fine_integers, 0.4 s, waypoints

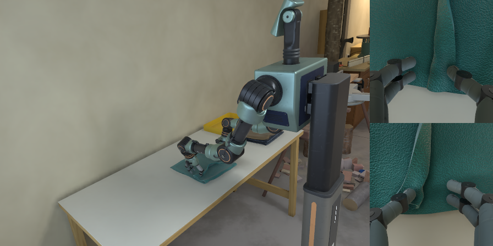R 546 -106 30, 9 34 -94, 100 -3 8, 44, tips 0 -31 146, 12 30 146, -12 30 147. L 557 110 31, 8 -34 -93, -100 -3 -8, 44, tips 0 31 145, 12 -30 147, -12 -30 147. Base. Camera -445 1097 876, 68 -64 -35, -71 -70 -10
54626,-10578,3046,-20848,-20494,-4570,4400,0,-3145,14587,1151,2968,14634,-1152,2961,14664,55732,10957,3117,20764,-20486,4563,4405,0,3116,14525,1152,-2961,14654,-1151,-3037,14685,0,0,0

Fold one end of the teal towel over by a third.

55192,-10581,3046,-20851,-20500,-4582,4394,0,-3094,14586,1151,3004,14607,-1152,3039,14711,56156,10814,3317,20767,-20488,4566,4423,0,3095,14524,1152,-2965,14646,-1152,-3025,14692,9,-37,-2
